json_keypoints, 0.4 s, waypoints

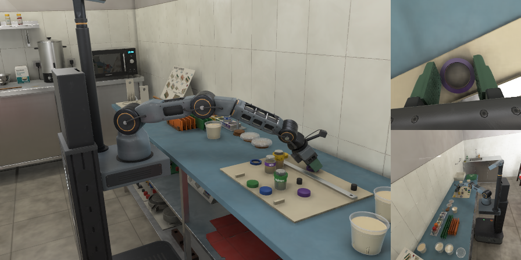R 672 -414 835, 58 -18 -79, -30 -95 0, 47. Base. Camera -296 -1330 1390, 42 86 -30, 89 -45 -4
{"arm": {"points": [602.8, -392.5, 930.7, 682.4, -382.0, 835.3, 662.4, -446.3, 835.4]}, "base": [0.0, 0.0, 0.000]}

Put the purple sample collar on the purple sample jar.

{"arm": {"points": [559.4, -373.4, 981.5, 637.4, -366.2, 886.1, 621.3, -421.6, 886.2]}}
